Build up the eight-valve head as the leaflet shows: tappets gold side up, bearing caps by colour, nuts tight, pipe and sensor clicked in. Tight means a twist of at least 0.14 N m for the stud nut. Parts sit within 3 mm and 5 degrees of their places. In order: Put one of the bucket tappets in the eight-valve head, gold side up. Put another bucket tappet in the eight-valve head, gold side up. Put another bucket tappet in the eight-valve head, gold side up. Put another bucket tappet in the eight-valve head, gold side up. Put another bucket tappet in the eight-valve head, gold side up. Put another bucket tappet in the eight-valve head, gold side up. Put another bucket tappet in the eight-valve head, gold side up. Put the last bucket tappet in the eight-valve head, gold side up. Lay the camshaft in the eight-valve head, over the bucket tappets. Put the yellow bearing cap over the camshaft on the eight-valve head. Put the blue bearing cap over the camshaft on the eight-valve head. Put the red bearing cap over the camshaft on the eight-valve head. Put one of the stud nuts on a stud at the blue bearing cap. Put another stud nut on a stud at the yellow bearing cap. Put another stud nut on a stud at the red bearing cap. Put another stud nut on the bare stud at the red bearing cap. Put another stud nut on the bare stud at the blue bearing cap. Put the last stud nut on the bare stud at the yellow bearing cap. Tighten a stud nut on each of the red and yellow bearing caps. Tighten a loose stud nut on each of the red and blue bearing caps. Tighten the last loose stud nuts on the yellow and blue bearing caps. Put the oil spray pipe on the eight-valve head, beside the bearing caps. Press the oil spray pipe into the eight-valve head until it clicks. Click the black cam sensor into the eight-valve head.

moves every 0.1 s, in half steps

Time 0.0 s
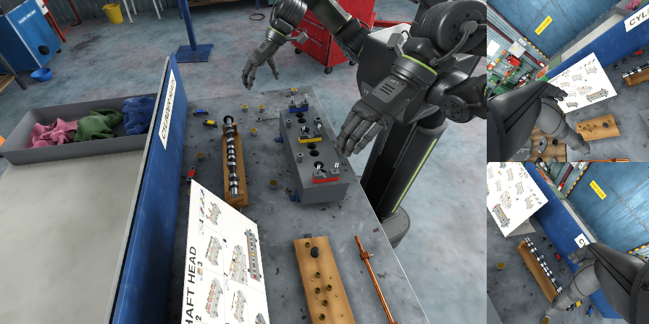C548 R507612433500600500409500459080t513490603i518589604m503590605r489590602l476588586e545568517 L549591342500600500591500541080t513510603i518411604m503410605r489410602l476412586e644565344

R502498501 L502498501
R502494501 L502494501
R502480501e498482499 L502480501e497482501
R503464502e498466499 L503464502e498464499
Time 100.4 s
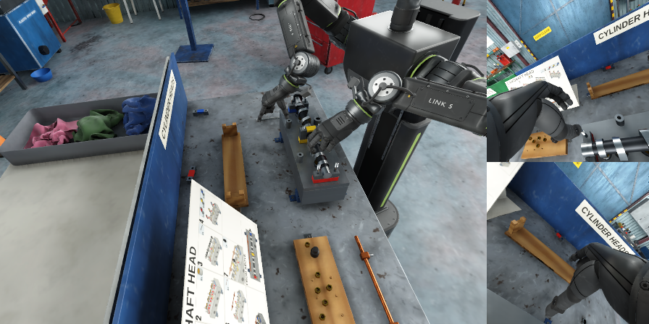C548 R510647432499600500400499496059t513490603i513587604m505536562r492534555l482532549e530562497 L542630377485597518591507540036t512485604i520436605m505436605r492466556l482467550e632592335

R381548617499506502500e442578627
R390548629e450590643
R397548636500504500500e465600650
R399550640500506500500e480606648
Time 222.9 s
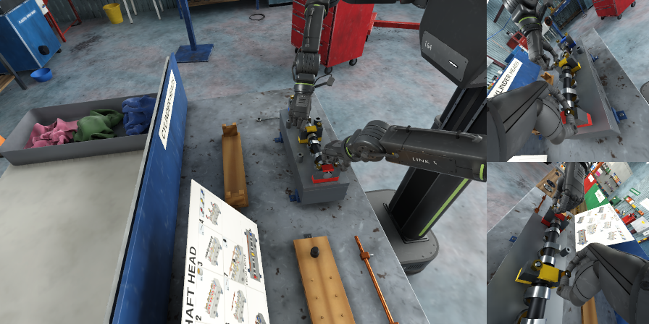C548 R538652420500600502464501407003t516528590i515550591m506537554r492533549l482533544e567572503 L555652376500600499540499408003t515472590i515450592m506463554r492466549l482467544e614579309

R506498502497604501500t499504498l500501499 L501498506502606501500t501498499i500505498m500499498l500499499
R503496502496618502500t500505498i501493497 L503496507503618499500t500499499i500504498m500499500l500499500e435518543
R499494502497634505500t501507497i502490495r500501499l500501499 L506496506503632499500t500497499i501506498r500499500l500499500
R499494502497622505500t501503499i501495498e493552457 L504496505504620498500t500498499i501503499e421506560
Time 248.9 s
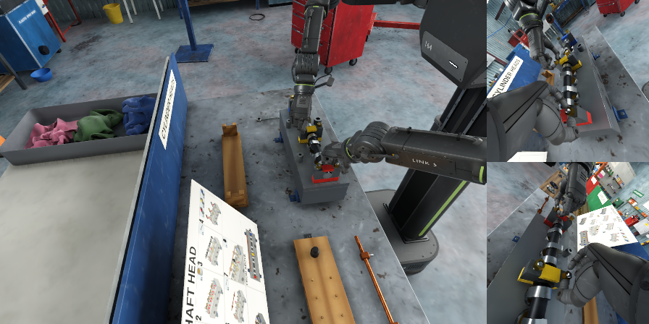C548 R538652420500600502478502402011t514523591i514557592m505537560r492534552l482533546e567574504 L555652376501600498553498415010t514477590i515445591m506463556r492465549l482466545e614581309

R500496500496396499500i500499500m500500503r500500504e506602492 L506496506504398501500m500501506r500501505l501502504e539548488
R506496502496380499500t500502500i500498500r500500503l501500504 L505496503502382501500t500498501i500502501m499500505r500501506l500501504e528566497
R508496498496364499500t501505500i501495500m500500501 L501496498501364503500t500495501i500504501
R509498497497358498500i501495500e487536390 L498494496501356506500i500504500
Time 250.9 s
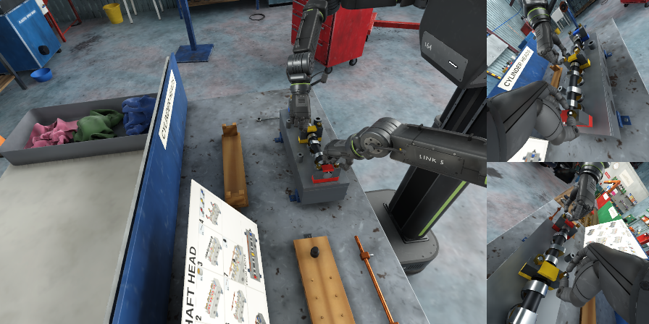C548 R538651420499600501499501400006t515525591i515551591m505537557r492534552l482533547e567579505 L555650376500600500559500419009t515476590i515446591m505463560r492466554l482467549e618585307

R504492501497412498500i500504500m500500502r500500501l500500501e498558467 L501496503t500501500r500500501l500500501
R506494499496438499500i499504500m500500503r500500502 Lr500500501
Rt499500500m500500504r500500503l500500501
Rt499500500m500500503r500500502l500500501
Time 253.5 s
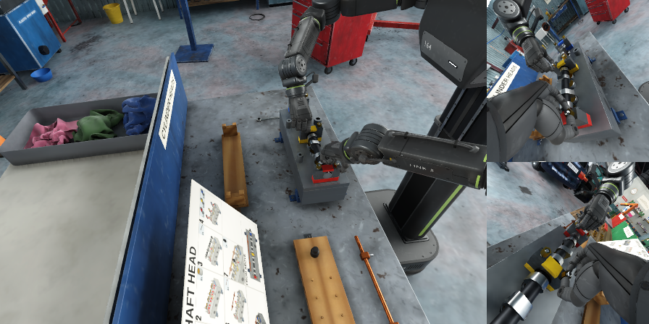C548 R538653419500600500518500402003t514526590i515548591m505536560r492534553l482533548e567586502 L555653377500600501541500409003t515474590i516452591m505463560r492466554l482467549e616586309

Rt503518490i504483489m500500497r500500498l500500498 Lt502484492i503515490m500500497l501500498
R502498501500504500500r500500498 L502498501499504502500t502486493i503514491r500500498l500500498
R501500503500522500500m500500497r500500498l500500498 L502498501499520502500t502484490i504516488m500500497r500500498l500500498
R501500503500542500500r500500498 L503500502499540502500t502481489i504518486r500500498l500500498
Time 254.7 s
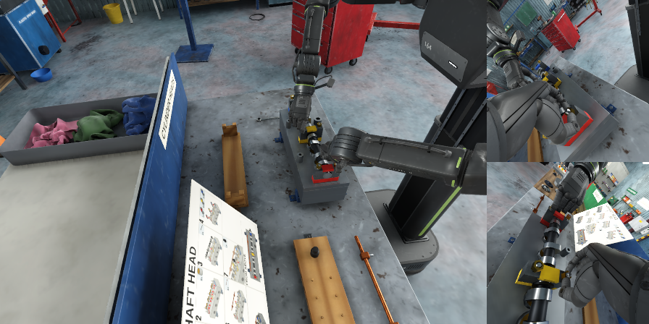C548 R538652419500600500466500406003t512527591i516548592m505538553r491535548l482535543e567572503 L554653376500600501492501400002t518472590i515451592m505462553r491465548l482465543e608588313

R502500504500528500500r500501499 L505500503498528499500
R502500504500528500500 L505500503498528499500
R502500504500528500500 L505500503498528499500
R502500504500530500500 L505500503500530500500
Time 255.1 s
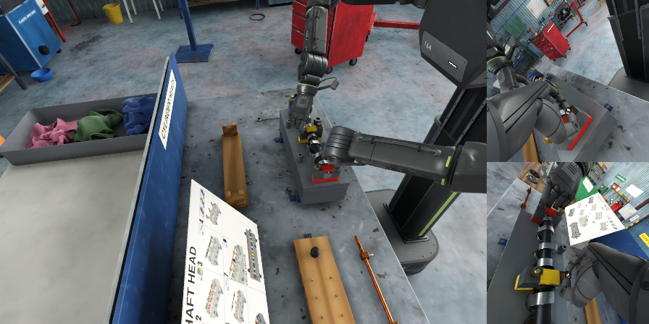C548 R538652420500600500453500412003t512527591i516548592m505538553r491536547l482535543e567574505 L554653377500600500477500403002t518472590i515451592m505462553r492464547l482465543e605589315

R502500504500530500500 L505500503500530500500
R502500504500528500500 L506500502500528500500
R502500504500528500500 L506500502500528500500
R502500504500528500500 L506500502500528500500
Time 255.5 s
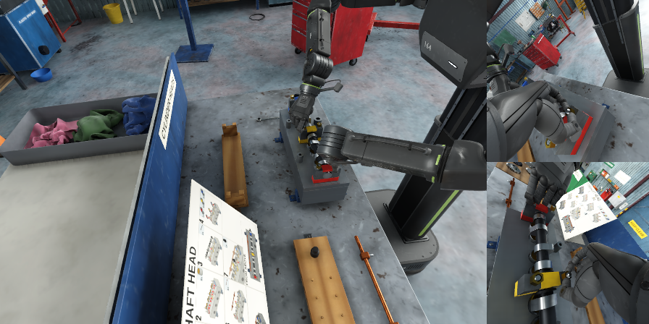C548 R538652420500600500440499420003t512528591i516548592m505538553r491536547l482535543e568578506 L555653377500600501462501408002t518472590i515451592m505462553r492464547l482465543e603589318

R502500504500528500500 L506500502498530499500e475492519
R502500504500530500500 L506500502497530501500e472484520
R502500504500530500500 L506500502497530501500t498477483i506524478e473476518
R502500504500530500500 L506500502499530502500e472474520
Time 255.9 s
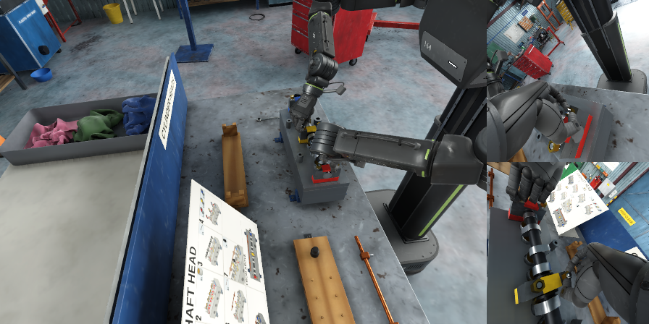C548 R538652420500600499428499431003t511528591i516548592m505538553r491536547l482535543e568581506 L555652377500600500448500415003t519472590i515451592m505462553r492464547l482465543e599587320

R502500504500528500500t509526480 L507500500500528500500e471476522
R502500504502528501500 L506500502500528500500e474476521
R502500504502528501500 L506500502498530499500e472474524
R502500504500528500500 L507500500498528499500e471476526
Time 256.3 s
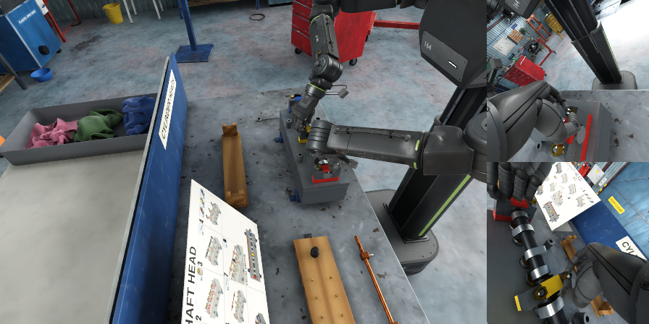C548 R538652420499600500418499442003t510528591i516548592m505538553r491536547l482535543e568583504 L555652377500600501436501424003t519472590i515451592m505462553r492464547l482465543e595583323

R502500504500522500500 L506500499498522499500
hold
hold
hold
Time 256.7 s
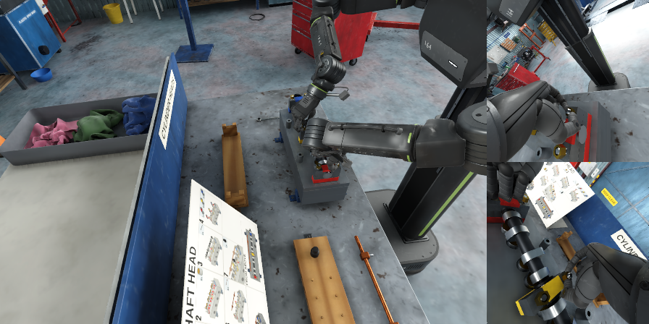C548 R538652420499600500413499450003t509528591i516548592m505538553r491536547l482535543e567584503 L555652377500600501429501429003t519472590i515451592m505462553r492464547l482465543e593581325

Rt512526479i505477480
Lt496477482
R503498502500500500500 L503498502500500500500
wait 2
Lt495477482i506524476
R503500502500500500500t509518489i502484489 Lt496485490i504517487
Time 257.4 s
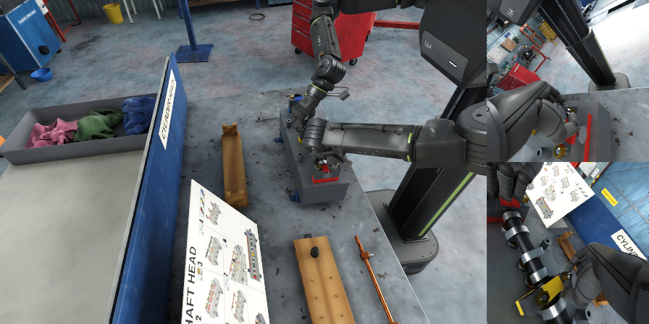C548 R538652420499600500414499450003t509528591i516548592m505538553r491536547l482535543e567584503 L555652377501600501429501429003t519472590i515451592m505462553r492464547l482465543e593581325

R502500504500496500500t502503499i500497499 L504500501499498502500t499497499i501504499
R502500504501494498500t500499500i500501500 L506500499499496502500t500501500i500499500e496492502
Rt500498500i500502500 Lt500502500i500498500e496486502
R502496504t500497500i500502500 L503494499t500502500i499497500
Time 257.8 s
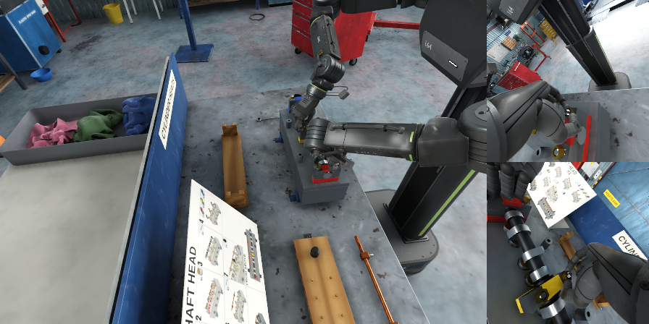C548 R538652420500600500415500447005t509526591i516550592m505538553r491536547l482535543e568584504 L555652377500600500431500428005t519474590i515449593m505462553r492464547l482465543e593580325

R501488503t500497500i500503500 L502488501500498500500t500503500i499497500
R501480506500498500500t500496500i499505500m500500501r500500501l500500501 L501480503500494500500t500504500i500495500m500500501r500500501l500500501
R504470512499494502500t503497500i499506500m500499504r500500503l500499503 L499472502500480500500t498504500i500496499m500501504r500500503
R509468530500484500500t504498500i498504499m500498506r500499503l500499502 L493468500500458500500t496502500m500501506r500501503l500502504e519482479
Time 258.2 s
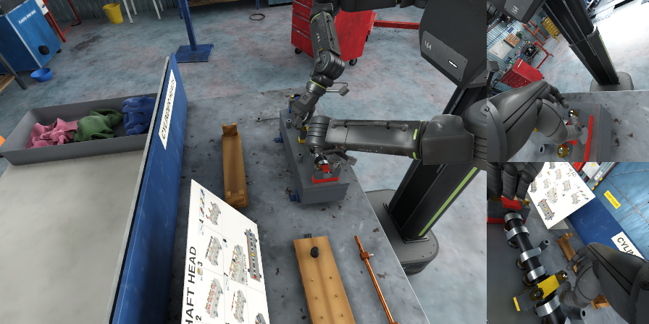C548 R538650421500600500416500446011t509522591i516555592m505537554r491536548l481535544e568582505 L555650377500600500433500425011t519477590i515445592m505463554r492465548l482465544e594578324

R517472562500468500500t504500500i499501499m500499506r500498505l501498504 L487472498500424500500t496500500m500501506r500501505l500501503e536484464
R522476597500450500500t503501500m500500505r500499504l500499502 L481478497500392500500m500500505r500501504l501502503
R531480627500432500500r500500503 L473482497500368500500r500501504l501501502e560478446
R534482643500424500500m500500502r500500502l500500501 L473484497500358500500t499500500m500500502l501501502
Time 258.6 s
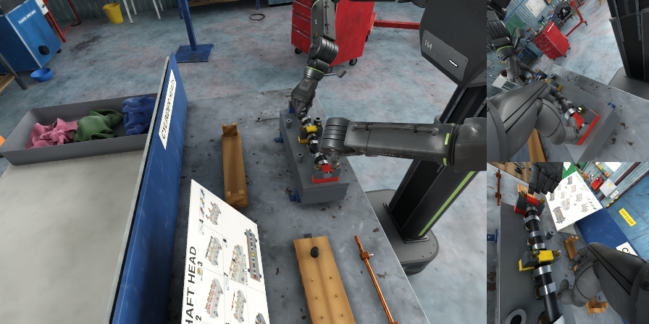C548 R541646436500600501435501424011t514523591i515556591m505536561r491534553l481533547e573575519 L551646376500600499488499401011t515477590i515444592m505463561r492466554l482468548e601575317

R532482639498426499500m500500501r500500502 L473484497502362501500r500500502
R527482629497432501500l501500501e575464589 L475484498503372502500l500500501e527438484
R521484605497442501500l501500501e566496573 L477486499503384502500e510436499
R517490583497454501500l500500501e556516557 L481488499503396502500l500500501e509464497
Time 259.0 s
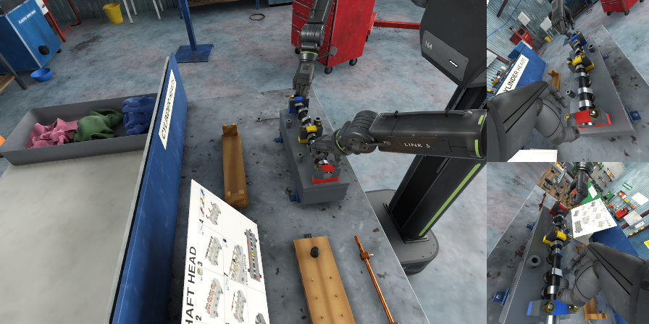C548 R546644456499600501466500406010t514523591i515556591m505536562r491534555l482533548e586568535 L547645375501600498556498417011t515477590i515444592m505464562r492466555l482468549e607566313

R514496565498462499500l500500501e543520541 L483488503503402502500e510512492
R513506549498472499500l500500501 L482492502503402502500e511550488
R509522533500480500500 L478496497504396505500e502562494
R507530519 L477504494503404507500l500499500
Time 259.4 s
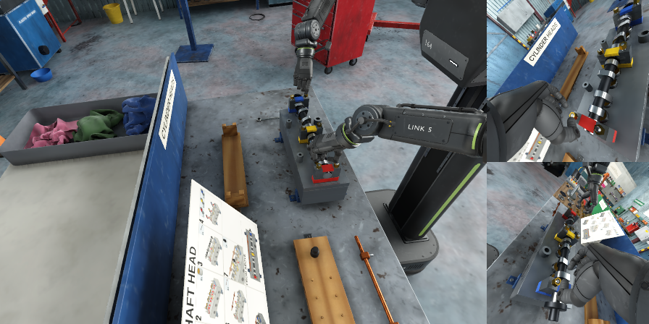C548 R547645464500600499481499402010t514523591i515556591m505536562r491534555l482533549e591571541 L544644375502600499591498458011t515477590i515444592m505464562r492466555l482468550e609570311

Rl500500501 L482518495501428506500
R502512504500498500500 L488524499501456506500
L496520499501478503500
hold
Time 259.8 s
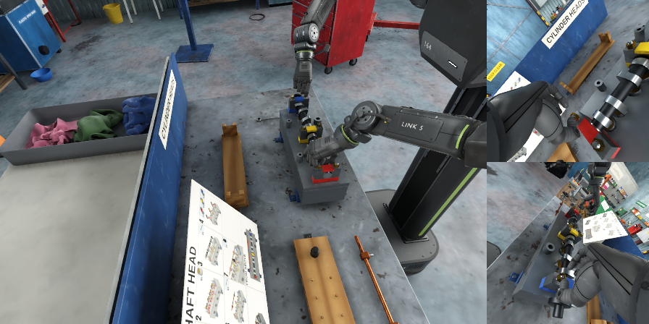C548 R547648465500600500483499401010t514523591i515556591m505536562r491534555l482533550e592573541 L542647375500600500598500482011t515477590i515444592m505464562r492466555l482467550e607576313

hold
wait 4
L503500499
R504498498
hold
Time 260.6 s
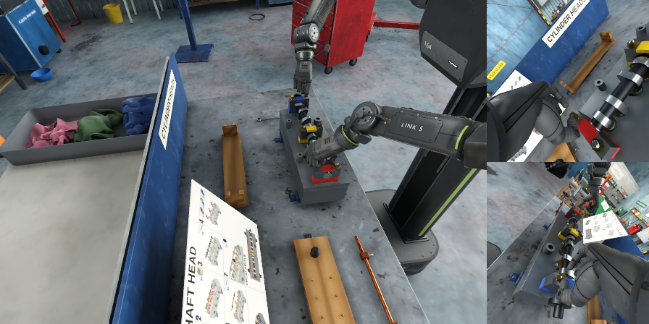C548 R547648465500600500483500401010t514523591i515556591m505536562r491534555l482533550e592573541 L542648375500600500599500483011t515477590i515444592m505464562r492466555l482467550e606577313

hold
hold
R502506501 L501506498
R503512502 L502512497500502500500
R503516502 L504516498
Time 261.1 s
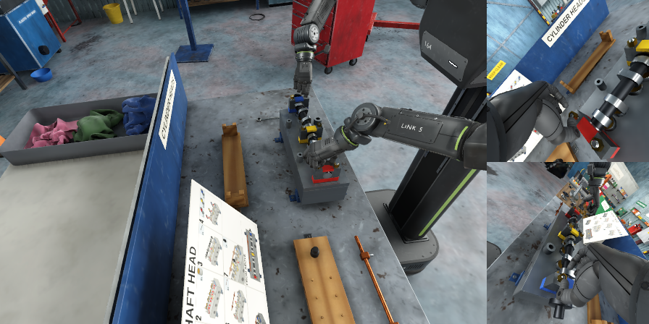C548 R547648465500600500483500401010t514523591i515556591m505536562r491534555l482533550e591574541 L542649375500600500598500483011t515477590i515444592m505464562r492466555l482467550e606577313

R502514501t501503500i500497500 L503514499t500497500i500503500
R502510501t501505500i501495500 L503510499t500495500i500505500
R503506499i500495500 Li500505500
R503504499 L503504499i500504500
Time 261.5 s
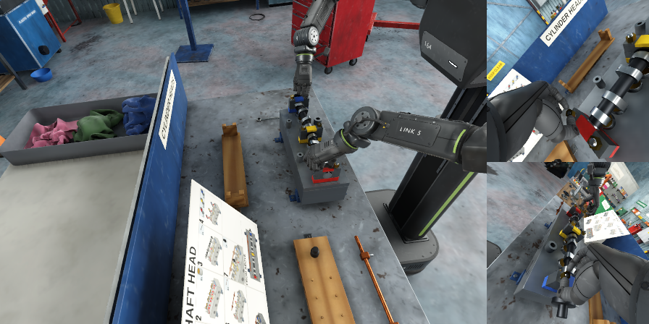C548 R547651465500600500483500401005t515526591i515552592m505536562r491534555l482533550e591575541 L542651375500600500598500482005t515474591i515448592m505464562r492466555l482467550e606578313

R503504499500504500500t500500499i500498499 L502502501500508500500t500500499i500502499
R502502501500528500500t501509494i502491494m500500498r500500498l501500498 L502504501498542499500t501492495i502510494m500500498r500500498l500500499
R502502501501556498500t502519488i504482488m500500497e511494509 L503504502498582499500t502482489i504517487m500500497l500500498e497458501
R503500499500568500500t503523484i505479484r500500498e519510515 L502500501500602500500t503477485i505521483r500500497l501500498
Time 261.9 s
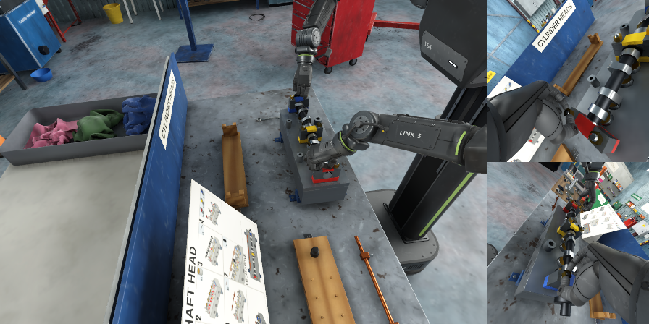C548 R547651465500600500475500403002t515528589i515550590m505536561r491534554l482533549e592574541 L542651375501600500595499470003t515473589i515450590m505464561r492466555l482467549e607576313

R503498499499568502500t503522486i505480485m500500497r500500498l500500498 L500498500502600501500t503478487i505521485m500500497l501500498e481446514
R503498499499562502500i504479486r500500498 L498498499502590504500i505522485r500500498l501500498e486488510
R503498499499562502500t503520488i504481488m500500497r500500498l501500498 L498498499502586504500t504480487i504521486m500500497r500500498
R503500499500570500500t502517490i503483490r500500498l501501498 L498500499501600503500t504482489i504518488r500500498l500500498
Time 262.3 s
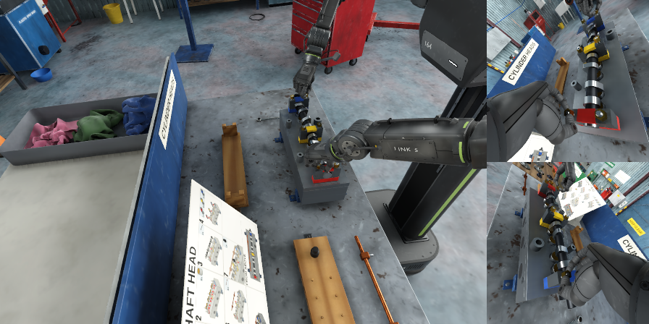C548 R547651465500600500439500421002t515528590i516550591m505536557r492534552l482533547e595577543 L542651375501600499562498421002t514472590i516450591m505464557r492466552l483467546e605571314

R503500499500582500500t501513492i502487492m500500497r500500498 L499500502502618501500t502486492i503515491m500500497r500500498
R503500499499594502500t501508495i502491495r500500498l500500498 L501500503504636501500t501490495i502511494r500500498l500500498
R503500499499600502500t501505497i501494497m500500498l500500499 L502500504506646499500t500493497i502508496m500500498
R503498499499582502500t501502499i499497499m500500501 L505498503506620499500t500497499i500504499m500500501l501500500e436532563
